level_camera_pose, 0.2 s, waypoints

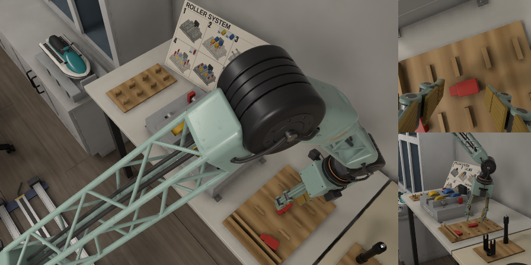R 327 1031 443, -26 96 5, 93 23 30, 75. Camera 1092, 2 82 57, 100 -2 0
R582758361474596505593523530075

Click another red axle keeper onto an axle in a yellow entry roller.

R585755364463592488592534480046
